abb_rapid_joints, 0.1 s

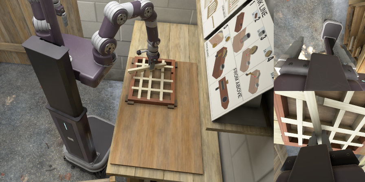R joints 29 30 56 82 2 13 17, 355 -343 110, 0 1 -100, -75 -66 0, 17. L joints 27 7 15 137 -1 20 -26, 280 302 301, 0 1 -100, 0 -100 -1, 94. Torso joints 911. Base. Camera -745 -743 1302, 57 26 -78, 44 -90 2
T_ROB_R: MoveAbsJ [28.8,29.6,56.0,81.8,2.3,12.7,17.4], vmax, fine, tool0;
T_ROB_R: g_MoveTo 17.1;
T_ROB_L: MoveAbsJ [26.7,6.7,15.3,137.1,-0.6,20.2,-26.1], vmax, fine, tool0;
T_ROB_L: g_MoveTo 94.0;
Set_torso [911.3];
Set_base [0.0,0.0,0.0];

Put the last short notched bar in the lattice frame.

T_ROB_R: MoveAbsJ [31.1,35.8,51.9,75.4,0.0,16.8,32.8], vmax, fine, tool0;
T_ROB_R: g_MoveTo 0.2;
T_ROB_L: MoveAbsJ [26.8,6.7,14.6,137.5,-0.7,20.5,-26.2], vmax, fine, tool0;
Set_torso [909.6];
Set_base [0.0,-0.1,0.0];
